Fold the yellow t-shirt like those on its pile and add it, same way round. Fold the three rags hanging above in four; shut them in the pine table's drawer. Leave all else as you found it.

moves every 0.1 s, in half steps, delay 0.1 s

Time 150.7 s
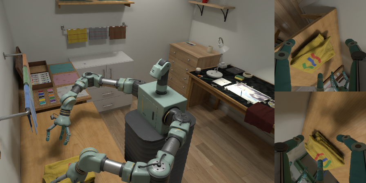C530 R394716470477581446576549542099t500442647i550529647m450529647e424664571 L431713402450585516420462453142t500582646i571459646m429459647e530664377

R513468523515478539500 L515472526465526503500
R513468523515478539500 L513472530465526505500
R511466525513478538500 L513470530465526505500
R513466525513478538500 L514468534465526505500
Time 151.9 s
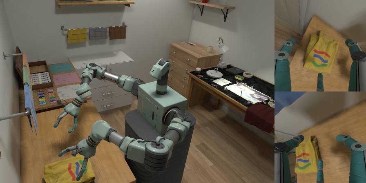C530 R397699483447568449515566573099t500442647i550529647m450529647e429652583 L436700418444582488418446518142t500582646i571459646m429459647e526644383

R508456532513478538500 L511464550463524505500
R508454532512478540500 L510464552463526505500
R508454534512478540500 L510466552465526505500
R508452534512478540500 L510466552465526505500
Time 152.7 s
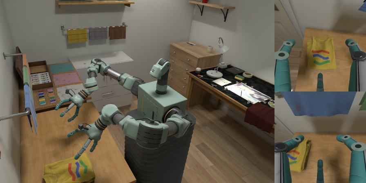C530 R398684494434549443468551580099t500442647i550529647m450529647e436649597 L438688434433570474433458561142t500582646i571459646m429459647e520628395

R505466523508486526500 L507474536476518503500
R504476514505492516500 L505482523
R504488506503496509500 L505490510
L504496501497502501500
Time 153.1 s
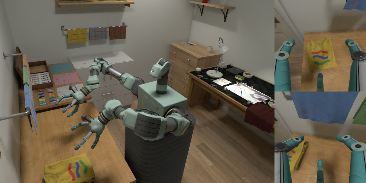C530 R398681496433545441460545580099t500442647i550529647m450529647e438649601 L439686438431567473437463568142t500582646i571459646m429459647e518624400

L504496499
hold
hold
hold
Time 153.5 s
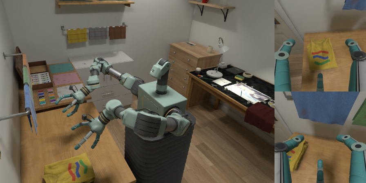C530 R398681496433544441459545580099t500442647i550529647m450529647e438649601 L439686438431567473437463568142t500582646i571459646m429459647e518624400

hold
R503496499
R503496497 L503498497
hold
hold
R503496499
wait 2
B498497499
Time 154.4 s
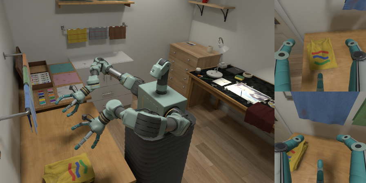C530 R398680496433544441459545580099t500442647i550529647m450529647e438649601 L439686438431567473437463568142t500582646i571459646m429459647e518624399

B494488497
B488475494
L503494511 B482462491
B477452489
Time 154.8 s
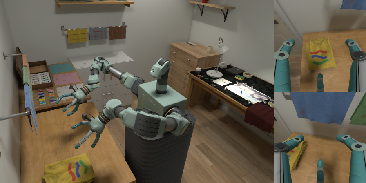C530 R398680503432545442460544581099t500442647i550529647m450529647e439649613 L438686444430567474438462569142t500582646i571459646m429459647e516623410

B473446487
B472444487
B474446487
B477453489
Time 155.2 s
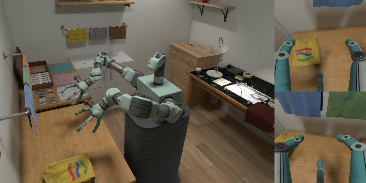C530 R396680537430544444463545581099t500442647i550529647m450529647e441649642 L433685477430567476441463571142t500582646i571459646m429459647e510623437

B481463491
B487474494
B494487496
hold
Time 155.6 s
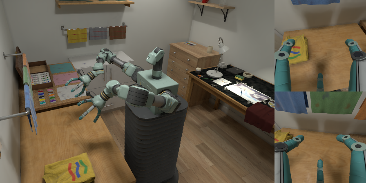C530 R395680556429544446465545582099t500442647i550529647m450529647e442649656 L431685495429567478442463573142t500582646i571459646m429459647e508624450

hold
hold
hold
hold
